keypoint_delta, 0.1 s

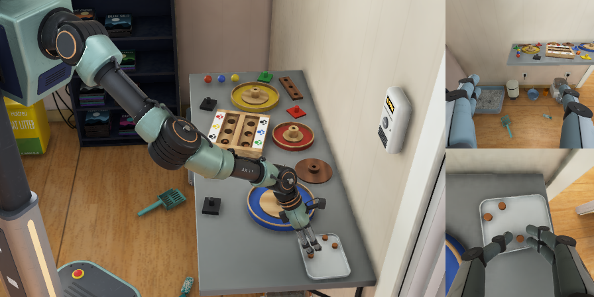R 252 1160 1021, 45 88 -16, -2 -17 -99, 21, tips 0 -20 146, 12 18 147, -12 19 147. L -553 1015 1847, 94 34 10, 8 8 -99, 126, tips 0 75 145, 12 -74 147, -12 -74 147. Base. Camera 1213, 0 63 78, 100 0 0

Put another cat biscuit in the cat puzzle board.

R497517497502497495502499504t500500500i500500500m500500500 L500500500500500500500500500 B500500500
